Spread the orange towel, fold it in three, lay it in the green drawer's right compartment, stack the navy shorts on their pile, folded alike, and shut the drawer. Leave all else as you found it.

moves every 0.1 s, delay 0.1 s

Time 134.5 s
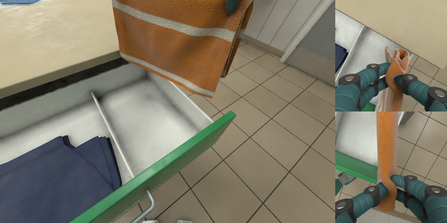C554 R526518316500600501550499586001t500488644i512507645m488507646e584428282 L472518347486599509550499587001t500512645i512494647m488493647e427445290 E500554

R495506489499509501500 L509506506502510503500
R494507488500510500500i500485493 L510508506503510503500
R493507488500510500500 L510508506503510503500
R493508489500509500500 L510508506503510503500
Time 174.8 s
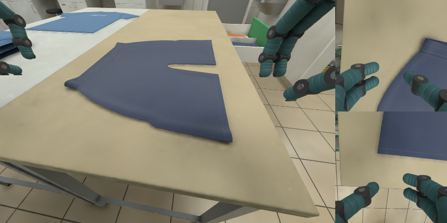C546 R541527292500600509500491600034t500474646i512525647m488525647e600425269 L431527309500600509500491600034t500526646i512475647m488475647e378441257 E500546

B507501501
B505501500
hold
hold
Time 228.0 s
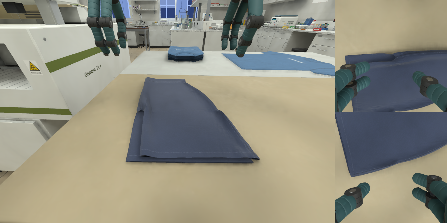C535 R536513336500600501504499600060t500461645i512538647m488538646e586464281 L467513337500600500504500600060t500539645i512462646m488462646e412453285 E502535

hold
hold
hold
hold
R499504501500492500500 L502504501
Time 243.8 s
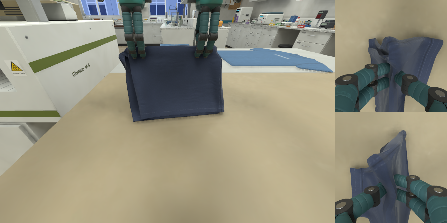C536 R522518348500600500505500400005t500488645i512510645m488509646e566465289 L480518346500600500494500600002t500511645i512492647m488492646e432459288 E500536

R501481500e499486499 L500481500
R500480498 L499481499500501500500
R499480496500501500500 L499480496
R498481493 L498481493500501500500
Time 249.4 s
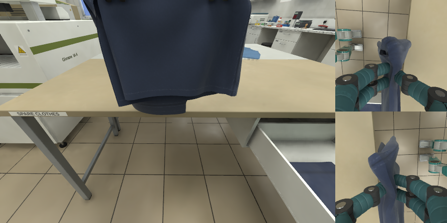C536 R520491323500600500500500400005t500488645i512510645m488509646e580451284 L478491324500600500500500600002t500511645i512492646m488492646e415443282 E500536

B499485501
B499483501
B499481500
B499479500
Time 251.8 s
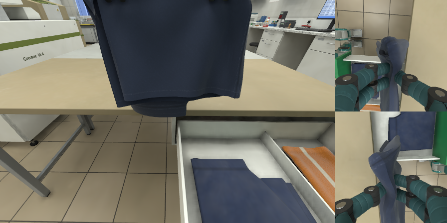C536 R520492323500600500500500400005t500488645i512510645m488509646e579451284 L478491324500600500500500600002t500511645i512492646m488492646e414443282 E500536

B498461500
B499462501
B499463501
B498464500
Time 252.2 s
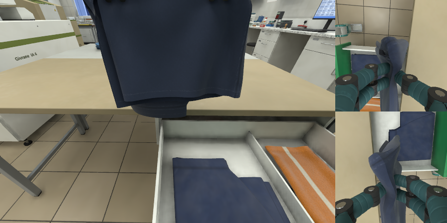C536 R520492323500600500500500400005t500488645i512510645m488509646e579451284 L478491324500600500500500600002t500511645i512492646m488492646e414443282 E500536

B498465500
B499466500
B499468500
B499469500
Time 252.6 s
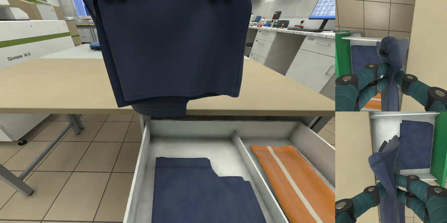C536 R520491323500600500500500400005t500488645i512510645m488509646e579451285 L478491324500600500500500600002t500511645i512492646m488492646e414443282 E500536

B499471501
B499473501
B498474500
B498476500
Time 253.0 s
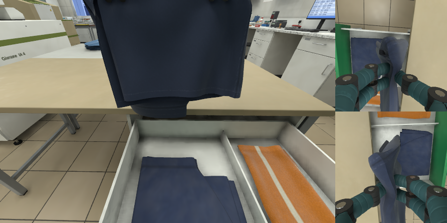C536 R520492323500600500500500400005t500488645i512510645m488509646e579451284 L478491324500600500500500600002t500511645i512492646m488492646e415443282 E500536

B499478500
B500480500
B500482500
B499484500
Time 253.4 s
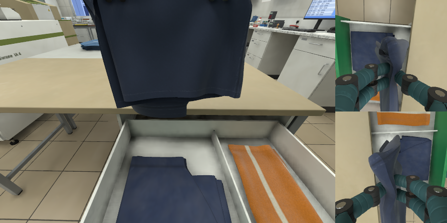C536 R520492323500600500500500400005t500488645i512510645m488509646e580451284 L478491324500600500500500600002t500511645i512492646m488492646e415443282 E500536

B499487500
B499489500
B500492501
B500494501
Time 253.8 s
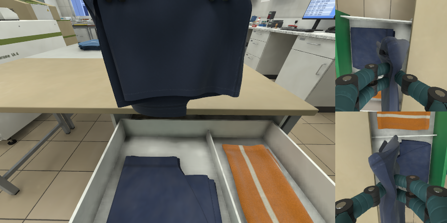C536 R520491323500600500500500400005t500488645i512510645m488509646e580451284 L478491324500600500500500600002t500511645i512492646m488492646e415443282 E500536

B500496500
hold
hold
hold
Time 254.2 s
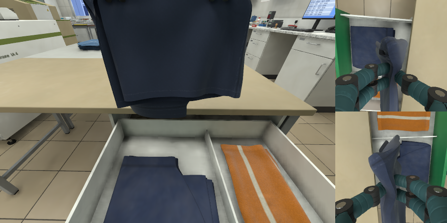C536 R520492323500600500500500400005t500488645i512510645m488509646e581451284 L478491324500600500500500600002t500511645i512492646m488492646e416443282 E500536

hold
hold
hold
E500505
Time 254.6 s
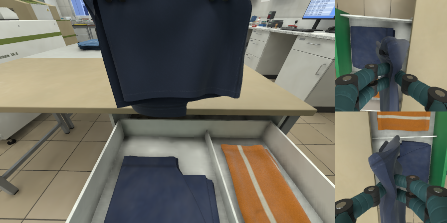C536 R520492323500600500500500400005t500488645i512510645m488509646e581451284 L478491324500600500500500600002t500511645i512492646m488492646e416443282 E500536

E500526
R500500500 L500500500 E500555
E500576
E500578
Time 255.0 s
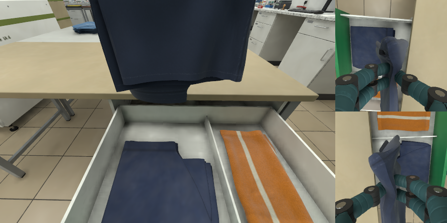C543 R520489325500600500500500400005t500488645i512510645m488509646e581448286 L478489325500600500500500600002t500511645i512492646m488492646e416440283 E500543

E500557
hold
hold
hold
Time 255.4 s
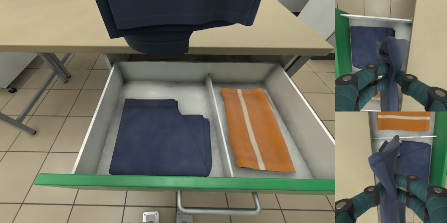C557 R520485327500600500500500400005t500488645i512510645m488509646e581444288 L478484328500600500500500600002t500511645i512492646m488492646e416436286 E500557

hold
hold
hold
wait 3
R500502500 L499502500
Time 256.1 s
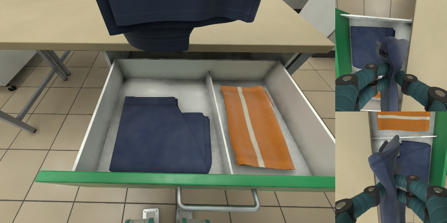C557 R520484328500600500500500400005t500488645i512510645m488509646e581444289 L478484328500600500500500600002t500511645i512492646m488492646e416435286 E500557

R499505501 L498505501
R498508502 L498508502
R497510502 L497510503
R497514503 L497514503
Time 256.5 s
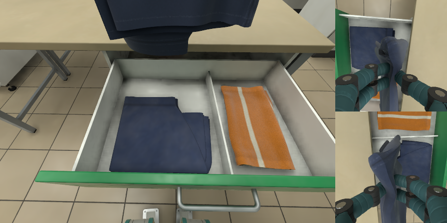C557 R519487328500600500500500400005t500488645i512510645m488509646e581445289 L477487328500600500500500600002t500511645i512492646m488492646e416437286 E500557

R496517504 L496517504
R496518504 L496518504500501500500
R496518504500501500500 L496518504
R497518504 L496519504
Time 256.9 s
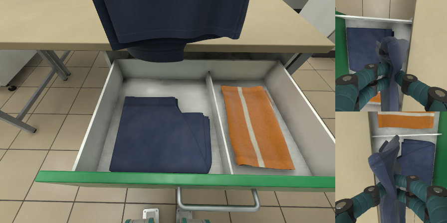C557 R517495330500600500500500400005t500488645i512510645m488509646e579449290 L476494330500600500500500600002t500512645i512492646m488492646e414440287 E500557

R497519504 L497519504
R498519503 L497519504
R498519503 L498518504
R499518504 L498518504
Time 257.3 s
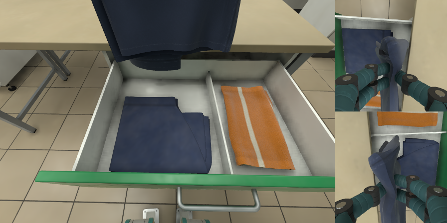C557 R516503331500600500499500400005t500488645i512510645m488509646e578453291 L474503332500600500500500600002t500512645i512492646m488492646e414445287 E500557

R499519504 L499519504500501500500
R499519504 L499519504
R500519503 L499519504
R501519503 L500519504
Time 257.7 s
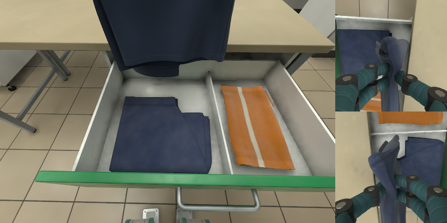C557 R516511333500600500499500400005t500488645i512510645m488509646e577458291 L474511334500600499501501600002t500512645i512492646m488492646e414449288 E500557

R501519505e499506500 L500519504
R500519505 L500519505
R500519504 L500519504
R500519503 L500519504
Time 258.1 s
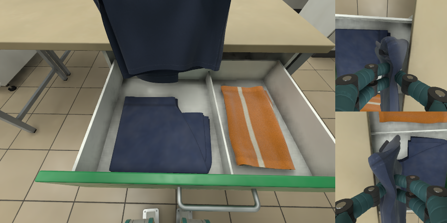C557 R516520335500600500499500400005t500488645i512510645m488509646e576461291 L474520336500600499501501600002t500512645i512492646m488492646e415454289 E500557

R500519504 L500519504
R501519503 L500519502
R500519502 L500520502
R500520501 L500519501
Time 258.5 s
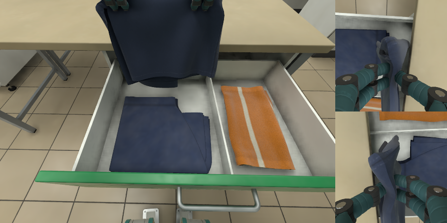C557 R516529336500600500499500400005t500488645i512510645m488509646e575466291 L474529337500600499501501600002t500512645i512492646m488492646e417458289 E500557

R500520499 L500520499
R500520497 L500520497
R500520495 L500519495
R500516492 L500516492
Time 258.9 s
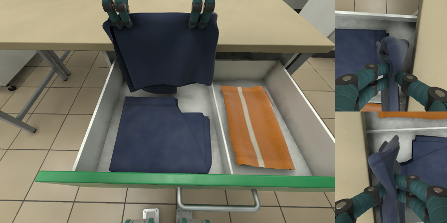C557 R516538336500600500499500400005t500488645i512510645m488509646e574471291 L474538336500600500501500600002t500512645i512492646m488492646e417463290 E500557

R500513490 L499513490
R500510487 L499510486
R500509482 L500509482
R500508480500501500500 L500508480
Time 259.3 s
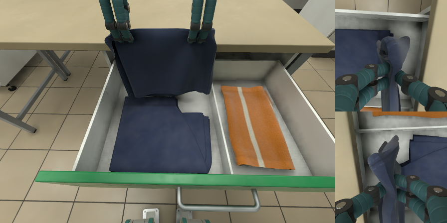C557 R516543331500600500499500400005t500488645i512510645m488509646e576475290 L474543331500600500501500600002t500512645i512492646m488492646e415466289 E500557

R500508481e509502497 L499509480
R500510483e508502497 L499510482
R500511483 L500511483
R500511483 L500511484
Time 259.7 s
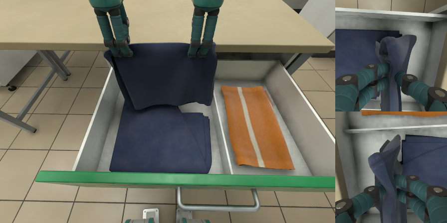C557 R516548323500600500499500400005t500488645i512510645m488509646e580476288 L474548323500600500501500600002t500512645i512492646m488492646e411468287 E500557

R500511484 L500511484
R500510484 L500510483
R499509483 L500509482
R499508483499500500500 L499508482499500500500
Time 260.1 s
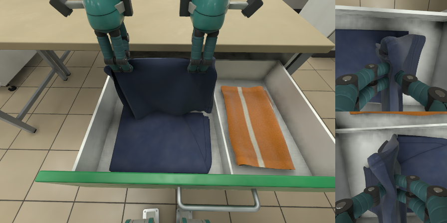C557 R515553314500600500499500400004t500488645i512510645m488509646e583480287 L474553315500600500501500600002t500512645i512492646m488492646e408470286 E500557

R500507483 L499507483e496501498
R500505485 L500506485499500500500e497500499
R500504487 L500503488
R500503491499500500500 L500502491499500500500
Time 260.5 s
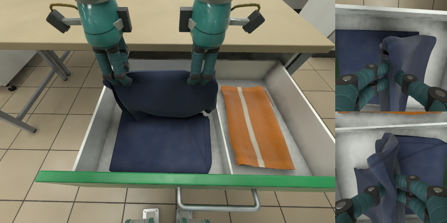C557 R515555308500600499498499400004t500488645i512510645m488509646e584481286 L474555309500600499501501600002t500512645i512492646m488492646e407471285 E500557

R500501494 L500501494
L500501496
hold
hold
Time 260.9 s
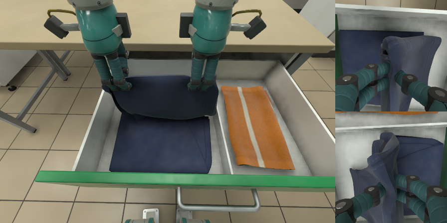C557 R515556306500600498498498400005t500488645i512510645m488509646e585482285 L474556306500600498501502600002t500512645i512492646m488492646e407471285 E500557

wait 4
R500500497 L500500497
R500500494 L500500494
R500501491499500500500 L500501491499500500500
R500502488 L500502489
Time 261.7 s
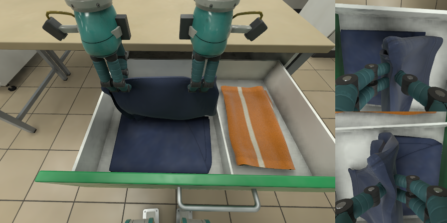C557 R515556304500600498498498400004t500488645i512510645m488509646e585482285 L474556305500600498501502600002t500512645i512492646m488492646e406471285 E500557

R500504485499500500500 L499504485498500500500
R500505484498500500500 L499505483
R500506484 L500507483498500500500
R500508484498500500500 L500508484
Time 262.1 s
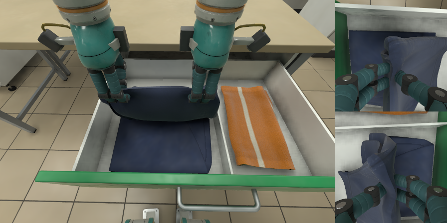C557 R515558298500600496499496400005t500488645i512510645m488509646e586484284 L473558298500600496501504600002t500512645i512492646m488492646e405473284 E500557

R500510485498500500500 L500509485498500500500
R499511486498500500500 L500510486498500500500
R499513487498500500500 L500513487497500500500
R500514487497500501500 L500514488
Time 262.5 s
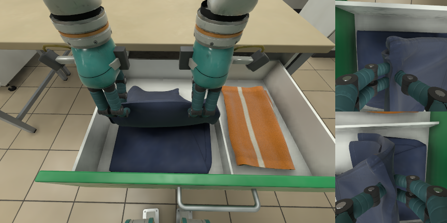C557 R515562291500600493499493400004t500488645i512510645m488509646e587487283 L474562292500600493501507600002t500512645i512492646m488492646e405476283 E500557

R500515489 L500515488498500500500
R500517489498500500500 L500516488498500500500
R500517489498500500500 L499517489498500500500
R500516489498500500500 L499517489498500500500e502508498
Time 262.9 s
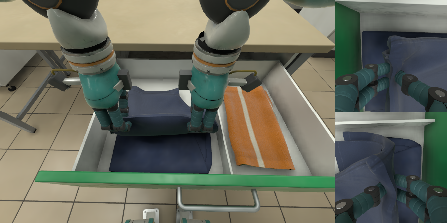C557 R515569286500599490499490401004t500488645i512510645m488509646e587492281 L473569287500599490501510599002t500512645i512492646m488492646e405481282 E500557

R500516489498500500500 L500516489498500500500
R500515489498500500500 L500515489497500500500
R500516488498500500500 L500515488
R499515489498500500500 L500514489498500500500
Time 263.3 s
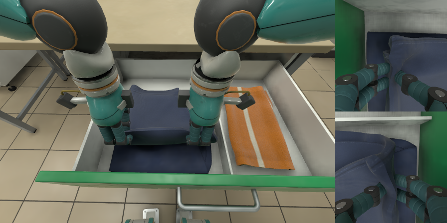C557 R515577281500599487499487401004t500488645i512510645m488509646e586496279 L473577282500599486501514599002t500512645i512492646m488492646e406485281 E500557

R499515490498500500500 L500515489498500500500
R500516489498500500500 L499516490498500500500
R500516490498500500500 L499516490498500500500
R500515491 L500515490
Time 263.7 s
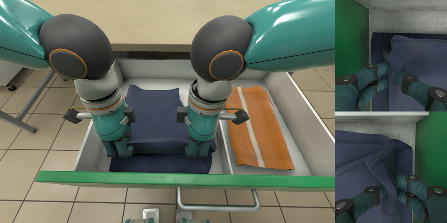C557 R515584277500599484499484401004t500488645i512510645m488509646e585501277 L473584277499599483501517599002t500511645i512492646m488492646e407490280 E500557

R500513492 L500513492
R500511493 L500511494
R500508495 L500508496
R500506497 L500506497
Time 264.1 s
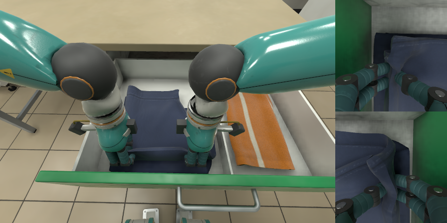C557 R515589273500599483499483401004t500488645i512510645m488509646e584504275 L473589274499599483501517599002t500511645i512492646m488492646e408494278 E500557

hold
L500501499
Rt500523488
hold
Li500518491m500517492
R500501500499500500500t500515492i500490495m500491495 Lt500485492i500511494m500510495
Rt500501498i500503499m500503499 L500501500499500500500t500500498i500497499m500496499
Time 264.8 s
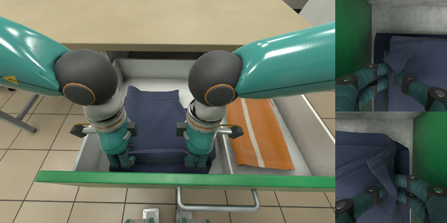C557 R515590273500599483499483401004t500488645i512510645m488509646e584505275 L473590273500599483501517599002t500511645i512492646m488492646e408495278 E500557

R500500501t500490501i500511501m500512501 Lt500510500i500487500m500487500
R500500501t500488501i500512501m500513501 Lt500512501i500486500m500486501
R500500501499500500500t500488501i500511501m500512501 L500500501t500513501i500488500m500487501
R500501501t500495501i500505501m500505501 L500500502499500500500t500506500i500495500m500495500
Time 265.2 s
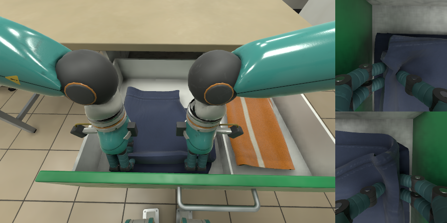C557 R515590273500598482499482402020t500481645i512518646m488518646e584505275 L473590273500598482501518598019t500519645i512482646m488482646e408495278 E500557

Rt500499500i500501500m500501500 Lt500501500m500499500
R500500501
Rt500505499i500496499m500495499 Lt500495499i500503499m500504499
Rt500508497i500493498m500493498 Lt500491497i500507498m500507498
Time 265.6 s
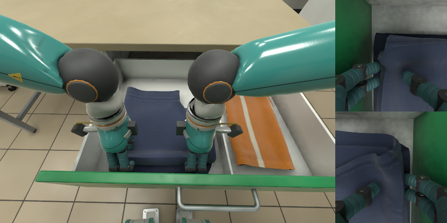C557 R515590273500598481499481402030t500476645i512523646m488523647e584505275 L473590274500598481501519598029t500524645i512477646m488477646e408495278 E500557

Rt500508497m500493498 L500501500t500490497i500508498m500508498
Rt500504499i500496499m500496499 Lt500495499i500505499m500505499
Rt500499501i500500501m500500501 Lt500500501i500501501m500501501
R500498500 L500498500t500503502
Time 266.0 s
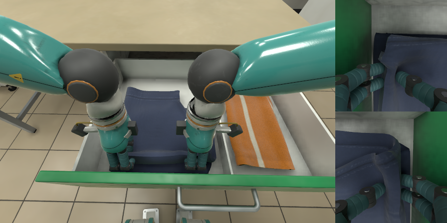C557 R515590273500598481499481402016t500484643i512517645m488517645e584505275 L473591274500598481501519598013t500514643i512484644m488484645e408496278 E500557

R500496500t500498502 L500495500i500499501
R500493500 L500492501
R500490500t500495501i500504500m500504500 L499490500t500501501
R500486500i500504501 L499486500t500506501i500495501m500495501
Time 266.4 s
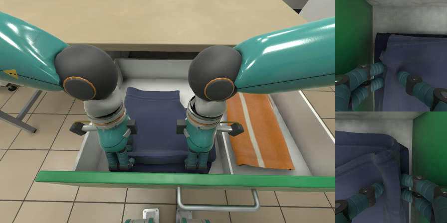C557 R515589273500598481499481402020t500481645i512518646m488518646e584504275 L473589274500598481501519598017t500517644i512483646m488483646e408494278 E500557

R500483500 L500483501
R500481501 L501481501e497486505
R500481501 L500481500
R500481501501500500500 L500481501501500500500
